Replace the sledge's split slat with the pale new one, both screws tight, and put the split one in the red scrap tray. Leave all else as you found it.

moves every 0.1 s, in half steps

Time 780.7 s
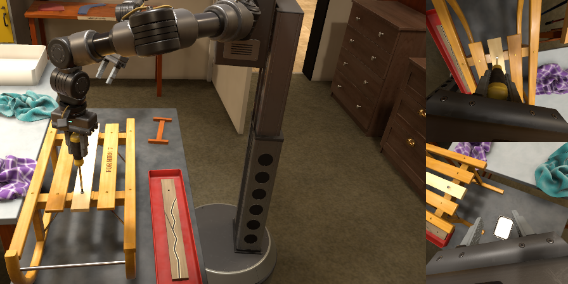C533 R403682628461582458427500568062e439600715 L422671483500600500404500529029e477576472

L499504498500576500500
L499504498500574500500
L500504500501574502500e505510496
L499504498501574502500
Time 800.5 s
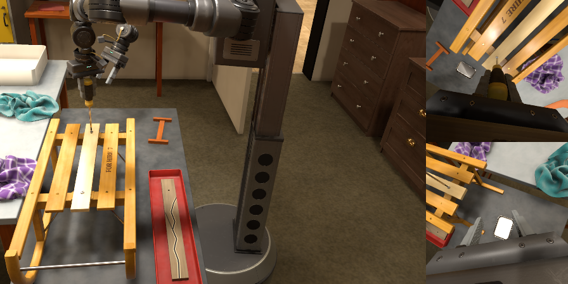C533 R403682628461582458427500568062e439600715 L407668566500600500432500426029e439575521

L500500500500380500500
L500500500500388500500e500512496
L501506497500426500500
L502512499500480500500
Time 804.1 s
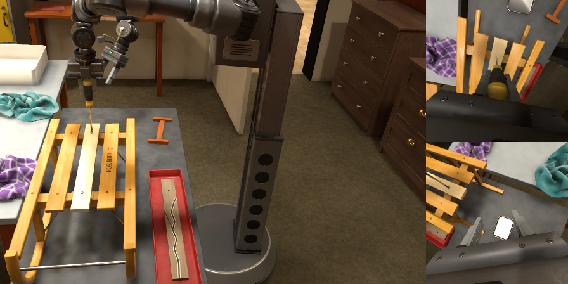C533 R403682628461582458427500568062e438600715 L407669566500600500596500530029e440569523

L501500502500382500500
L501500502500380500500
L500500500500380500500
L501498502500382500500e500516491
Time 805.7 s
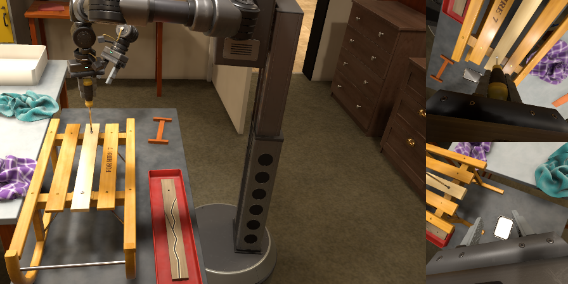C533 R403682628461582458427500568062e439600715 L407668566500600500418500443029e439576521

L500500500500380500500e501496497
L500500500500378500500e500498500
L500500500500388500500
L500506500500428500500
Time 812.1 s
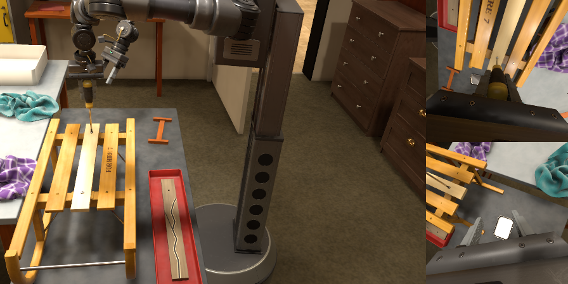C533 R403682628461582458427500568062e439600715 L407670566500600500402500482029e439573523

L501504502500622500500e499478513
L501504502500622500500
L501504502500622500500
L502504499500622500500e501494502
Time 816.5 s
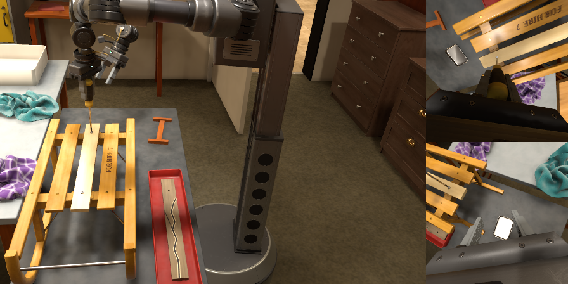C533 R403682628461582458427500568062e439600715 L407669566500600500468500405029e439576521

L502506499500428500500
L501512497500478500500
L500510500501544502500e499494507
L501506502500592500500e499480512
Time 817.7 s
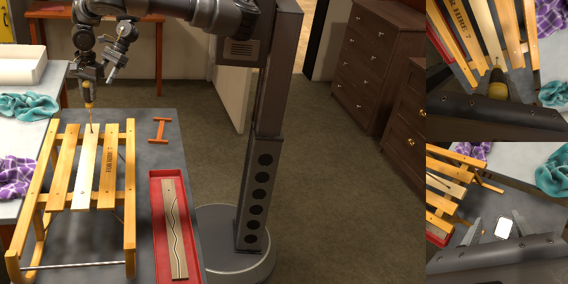C533 R403682628461582458427500568062e439600715 L407670566500600500411500546029e439569525

L502504499500622500500e501492502
L502504499501624502500e500506496
L502504499500622500500
L499504498502620499500e500504496
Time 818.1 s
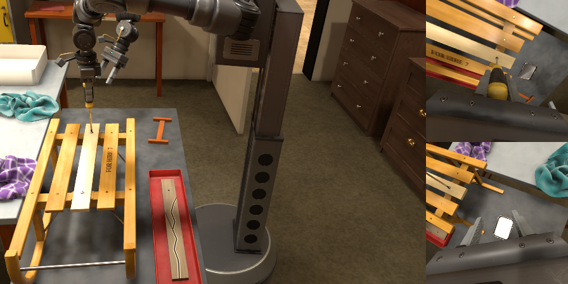C533 R403682628461582458427500568062e439600715 L407670566500600500478500598029e439568525

L499504498502622499500
L500504500500622500500e499512494
L500504500500624500500
L499504498500624500500e500508496
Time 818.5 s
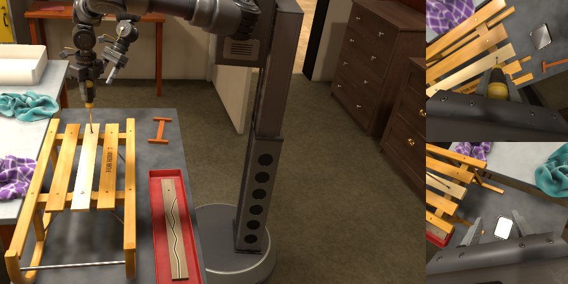C533 R403682628461582458427500568062e439600715 L407670566500600499561500580029e439568525

L499504498502622499500
L499504498502620499500e500500500
L499504498500622500500e499506498
L500504500500614500500
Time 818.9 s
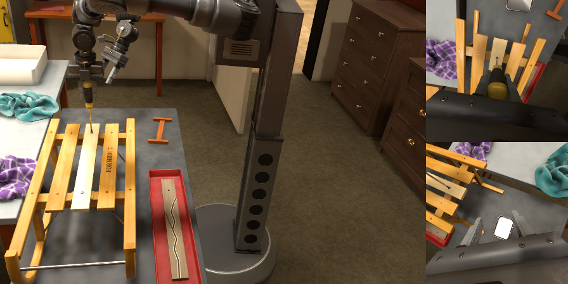C533 R403682628461582458427500568062e439600715 L407670566500600500600500506029e439568525

L500504500500572500500
L500504500500528500500
L500504500500506500500
hold
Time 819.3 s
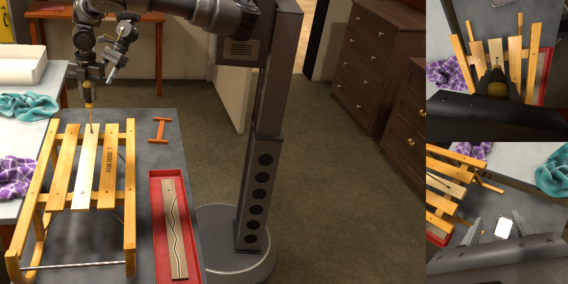C533 R403682628461582458427500568062e439600715 L407670566500600500599500483029e439567525

hold
L500496500500496500500
L500488500500486500500
L500488500500450500500
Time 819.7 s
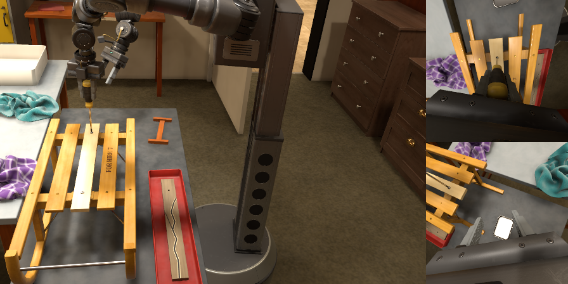C533 R403682628461582458427500568062e439600715 L407669566500600500600500491029e439567525

L500494500500410500500
L502500499500388500500
L502500499500382500500
L503500501500378500500
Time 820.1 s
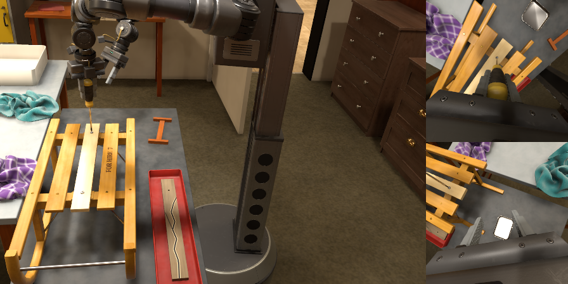C533 R403682628461582458427500568062e439600715 L407669566500600500576500565029e439571522

L501500502500380500500
L501500502500378500500
L501500502500378500500e500518491
L500500500498378501500e499500503
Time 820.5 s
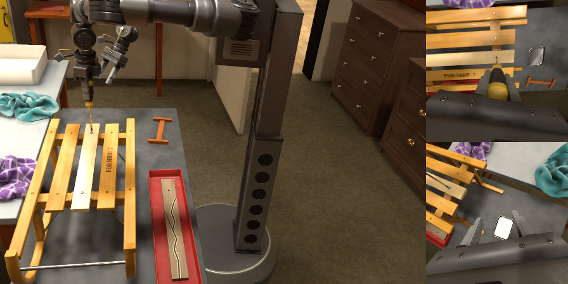C533 R403682628461582458427500568062e439600715 L407669566500600500499500600029e439576520

L500498500498380501500
L501498502500380500500e500498500
L501500502501380502500e500498500
L498498501500380500500e500496500
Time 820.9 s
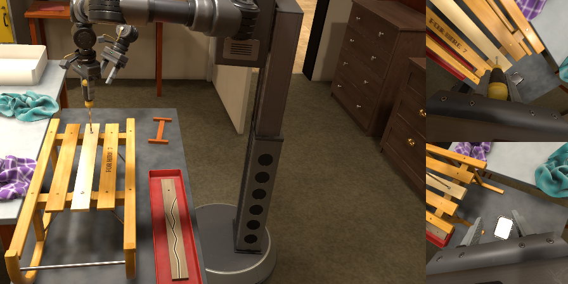C533 R403682628461582458427500568062e439600715 L407669566500600500424500565029e439576521

L500500500500378500500e500498500
L500500500500378500500
L498500501500380500500e500500500
L498500501500378500500e500500500
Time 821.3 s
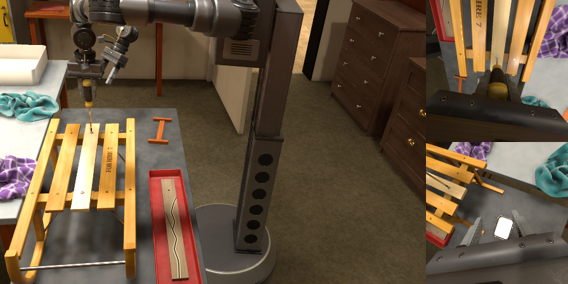C533 R403682628461582458427500568062e439600715 L407669566500600500401500483029e439577521

L500498500500378500500e500492504
L502498499500380500500e501498497
L500498500500378500500e501494497
L499500498500380500500e500500500
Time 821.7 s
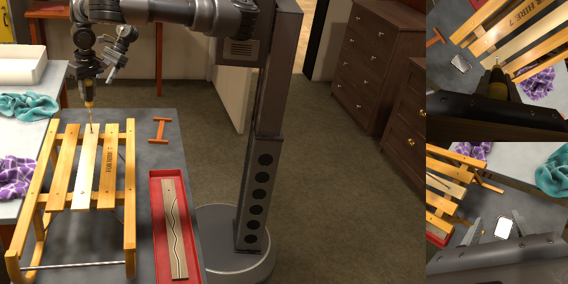C533 R403682628461582458427500568062e439600715 L407669566500600500449500414029e439576521

L499500498501386502500
L502506499500426500500
L502512499
L500510500500496500500
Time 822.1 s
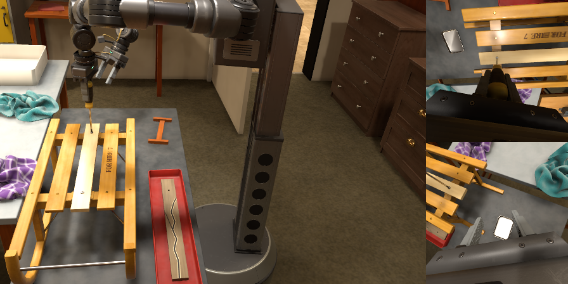C533 R403682628461582458427500568062e439601715 L407670566500600500490500400029e439578520

hold
hold
hold
L500504500500544500500e499488507
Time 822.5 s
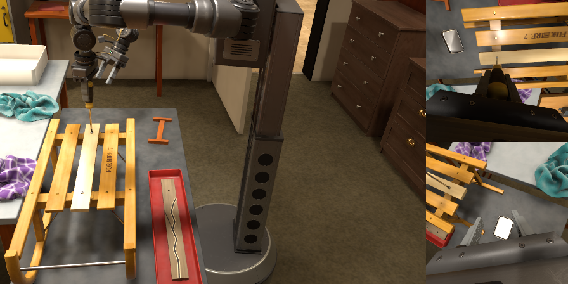C533 R403682628461582458427500568062e439601715 L407670566500600500488500401029e439579520

L500504500500590500500
L501504502500612500500
L501504502500614500500
L501504502500614500500e499476513
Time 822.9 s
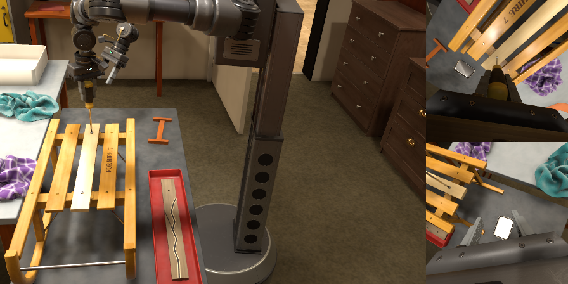C533 R403682628461582458427500568062e439600715 L407670566500600500422500438029e439575522

L500504500500614500500
L500504500500614500500
L500504500500614500500
L501504502500614500500
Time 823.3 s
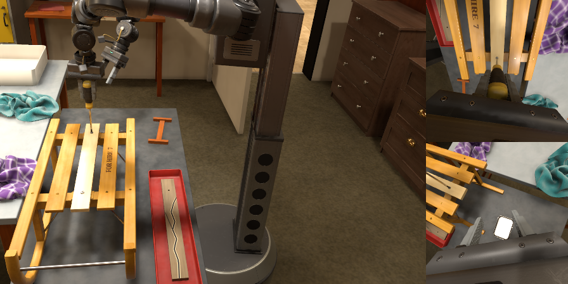C533 R403682628461582458427500568062e439601715 L407671566500600500401500513029e439570524

L501504502500614500500
L502504499500616500500e500492504
L502504499500614500500e500504496
L502504499500598500500
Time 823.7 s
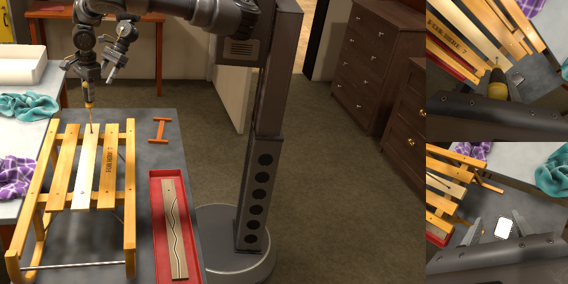C533 R403682628461582458427500568062e439600715 L407671566500600499440500580029e439568525

L500504500500584500500
L499504498502576499500e500506496
L500504500500574500500
L500504500500574500500
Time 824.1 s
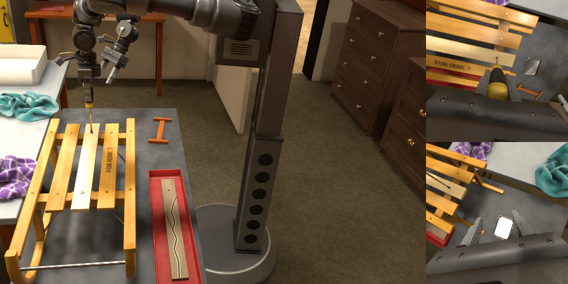C533 R403682628461582458427500568062e439601715 L407671566500600499489501599029e439568525

L499504498500574500500e500504496
L499504498500576500500
L499504498500574500500
L499504498502574499500e500506496
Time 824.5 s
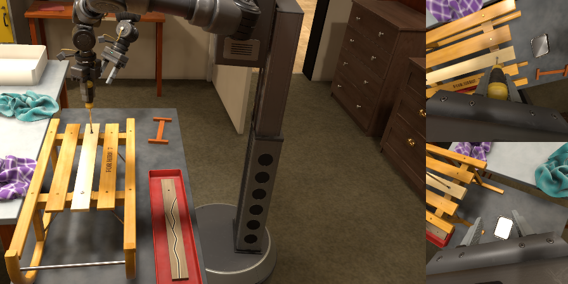C533 R403682628461582458427500568062e439600715 L407671566500600500540500592029e439567525

L500504500500574500500e500512491
L500504500500574500500
L499506498500574500500
L499506498500574500500e500506496
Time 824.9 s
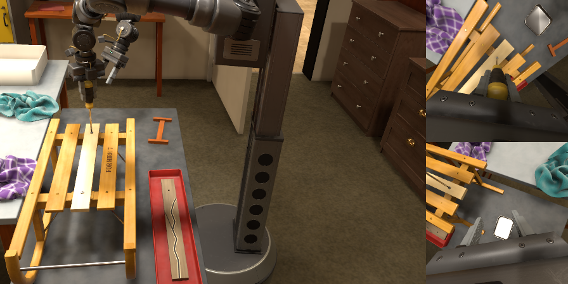C533 R403682628461582458427500568062e439600715 L407671566500600500581500559029e439568525

L499506498500576500500
L499506498500576500500
L499506498502576499500e499506498
L500506500500576500500
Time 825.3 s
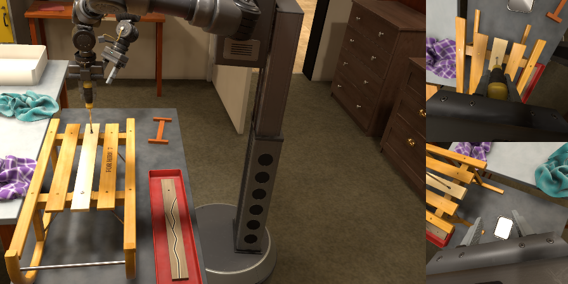C533 R403682628461582458427500568062e439600715 L407671566500600500599500512029e439568525

L500506500500574500500
L500506500500558500500
L500506500500542500500e499502503
L500506500500532500500e498512496
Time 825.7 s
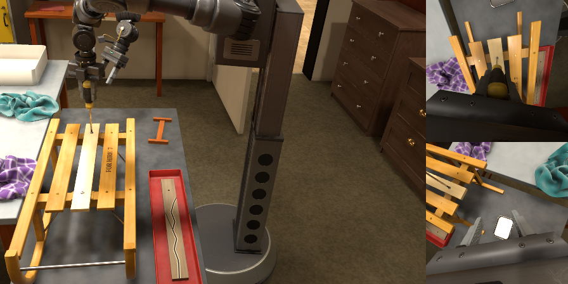C533 R403682628461582458427500568062e439601715 L407671566500600500598500478029e439567525

L500506500500532500500
L499506498500532500500e498514496
L500500500500500500500e500500500
hold
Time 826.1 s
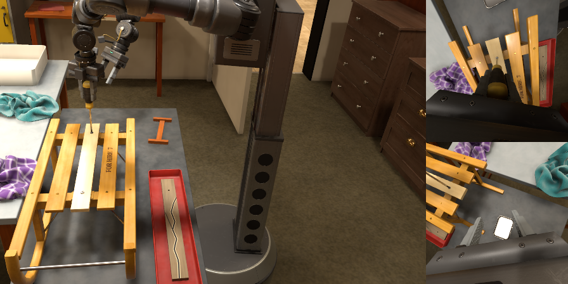C533 R403682628461582458427500568062e439600715 L407671566500600500596500472029e439569524

hold
hold
hold
R500498500500500500497
R501496502498496501500 L500494500
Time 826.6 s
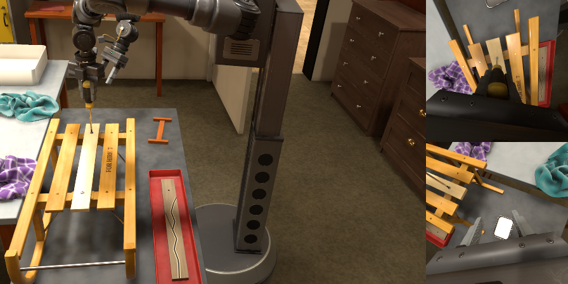C533 R403682628461582458427500568059e439600715 L407671566500600500596500472029e439568525

R502492505495492502500 L500488500
R505486511491484504500 L500478504502496499500
R507480515487476506500 L503472512506488499500
R508474518485470507500 L504468524514474496500
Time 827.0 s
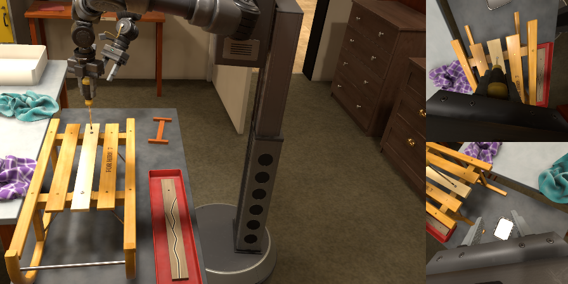C533 R404679630464578449420502560059e442600722 L407667567500600502597500476029e440566524

R509470520483468506500 L504472538520462495500
R509468520481466506500 L504480547527448492500
R509470520479464507500 L505488555530440489500
R510470522480464509500 L505496559533436485500
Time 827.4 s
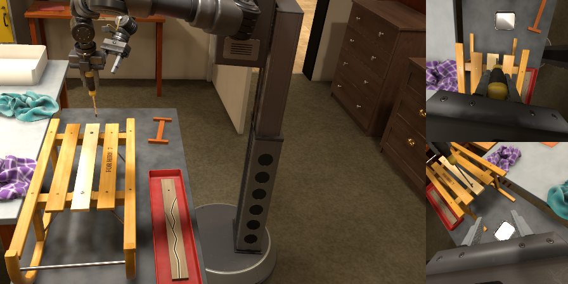C533 R406673634475569432408504539059e448600734 L408662576502598519599496510029e441569518

R510468522482466508500 L504500562534438483500
R511468524481466506500 L504508562535438480500
R510468522481466506500 L505512564533440476500
R510472522483468506500 L505518566533440472500
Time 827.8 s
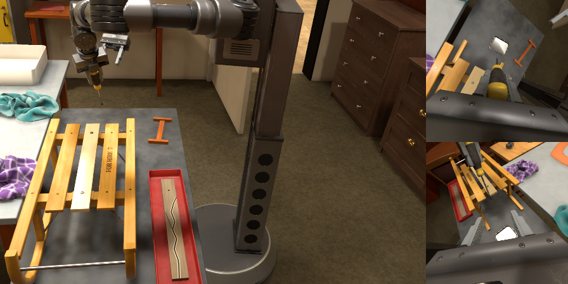C533 R408666639490558419401503515059e452599740 L409664589501590543584476549029e442581512

R508476518485472507500 L504518566534442467500
R507484515489480505500 L504518566534444463500
R504488509493488503500 L504516568535448460500e507572497
R503494503497494499500 L505516570534450458500
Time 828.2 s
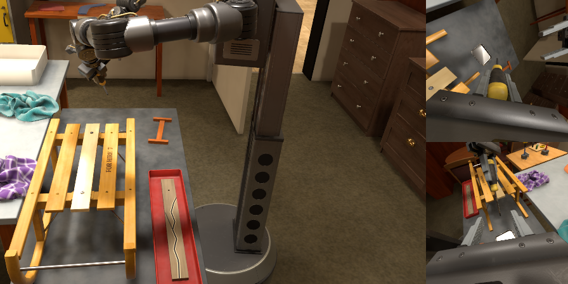C533 R409663642500551414400500499059e454599741 L409667603502577563549444567029e444596510

R503498501 L506514572533452457500
L505512566529458458500
L504510557526466464500
L502506543521476473500
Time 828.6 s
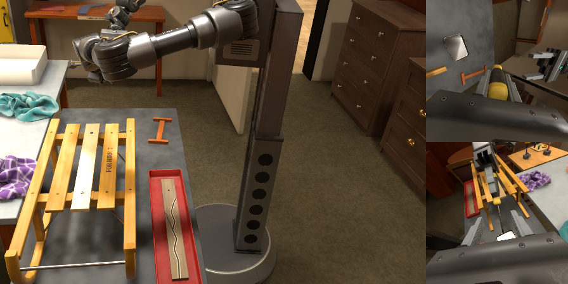C533 R409662642502551414400501498059e453598741 L410670617500562579509422562029e446611513

L502504528514484483500
hold
L502500504
L502498499500500500500
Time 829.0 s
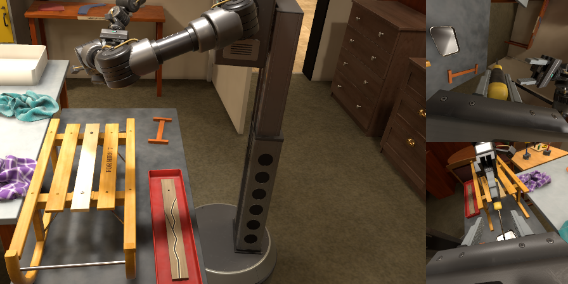C533 R409662642502551414400501498059e453598741 L410671620499557582499418557029e447616513

hold
hold
R501502493
R500508485
R499516470 L500500500
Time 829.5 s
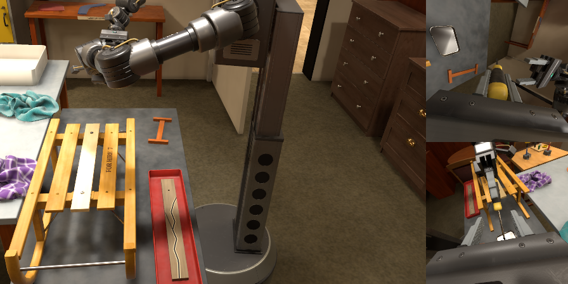C533 R409663641502551414400501498059e453599740 L410671620499557582499418557029e447615513

R501524458
R500530447499500503500
R499532444e475522459
R501532445
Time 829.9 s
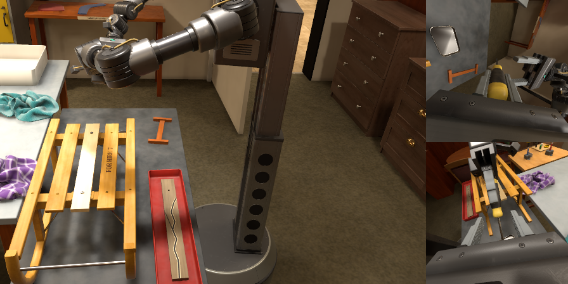C533 R409669631502551414400500498059e448604733 L410671620499557582499418557029e447615514

R500526452
R502520466
R501514478
hold
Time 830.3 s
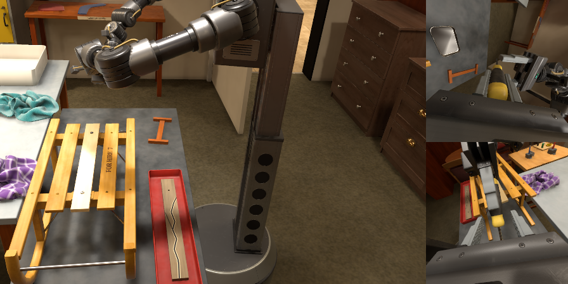C533 R409674623501551414400500498059e446607727 L410671620499557582499418557029e447616513

hold
hold
R502500499500500500460
R502500499500500500460
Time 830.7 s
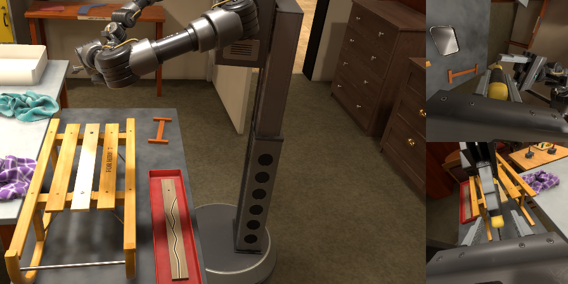C533 R409674623501551414400499498059e445608727 L410671620499557582499418557029e447616513

R502500499500500500460
hold
R500500500500500500460
R500500500500500500471
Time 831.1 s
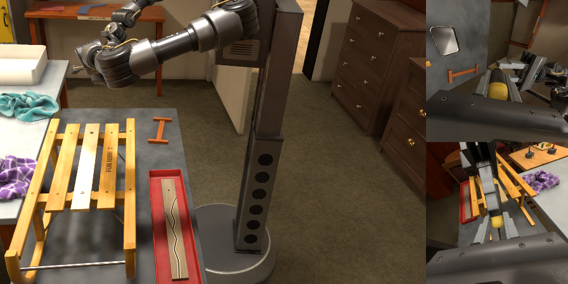C533 R409674623501551414400499498026e445608727 L410671620499557582499418557029e447616513

hold
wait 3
L500500500500500500526
hold
hold
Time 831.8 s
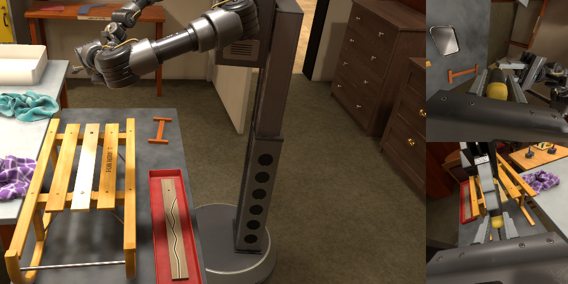C533 R409674623501551414400500498026e445608727 L410671620499557582499418557050e447616514

hold
hold
hold
R500498500
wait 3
L502492490
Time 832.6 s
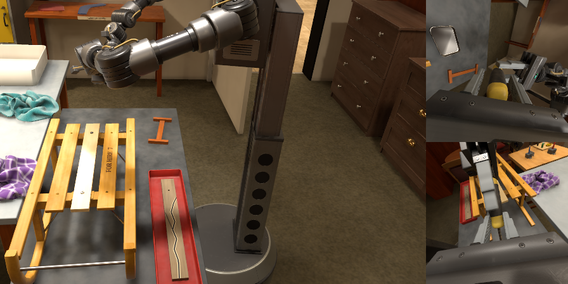C533 R409674623501551414400499498026e445608727 L410671620499557582499418557055e447616514

L502484479
R501498502 L500472461
R501500508 L501462445
R501500526502504499500 L500448428
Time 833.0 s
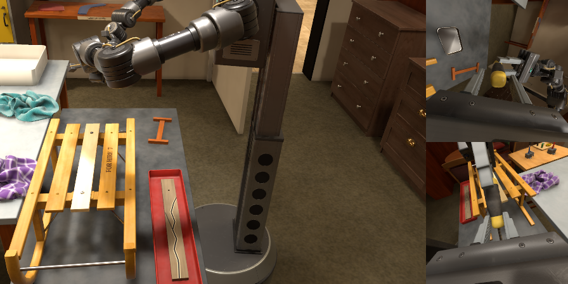C533 R409674624501551414400500498026e446608727 L410664611499557582499418557055e449612507

R499502547504508498500 L501444419
R497506571508520499500 L500446423
R498512589510532498500 L502454436
R497516600514544496500 L502466455
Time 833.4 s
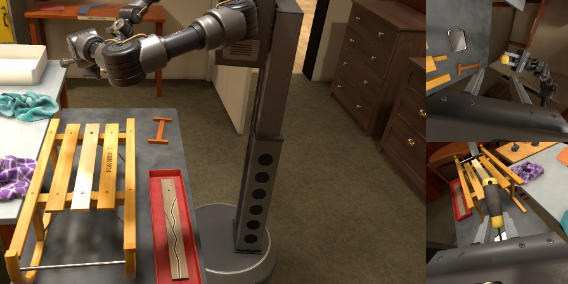C533 R409676639487556418401501516026e452606737 L410654596499557582499418557055e454605495

R498518602517550494500 L501480473
R500520601519554494500 L501490487e503488492
R502522598518556492500 Le499492498
R507522598516556491500
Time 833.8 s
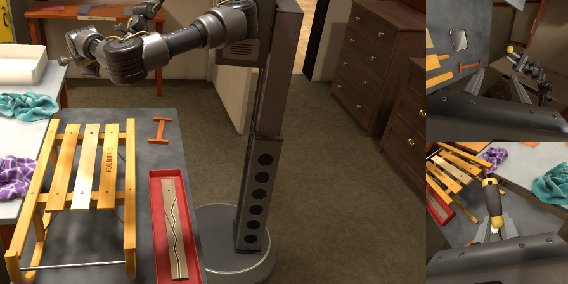C533 R408680660461567437415501553026e464605751 L410652593499557582499418557055e456602492

R511520598513556490500e547490540
R517518596513554490500e542490534
R521518596512554488500e537490527
R525520594510556489500e536494526
